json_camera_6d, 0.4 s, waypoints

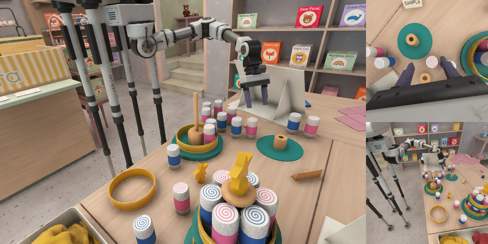R 311 -77 806, 17 98 12, -96 19 -23, 66. Base. Camera 1274, -6 -87 -49
{"arm": {"position": [0.311, -0.077, 0.806], "rotation": [0.246, 0.082, -0.966, -0.955, 0.190, -0.227], "gripper": 0.066}, "base": [0.000, 0.000, 0.000]}

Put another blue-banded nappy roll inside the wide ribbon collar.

{"arm": {"position": [0.469, -0.064, 0.834], "rotation": [0.511, 0.130, -0.850, -0.835, 0.308, -0.455], "gripper": 0.066}, "base": [0.000, 0.000, 0.000]}
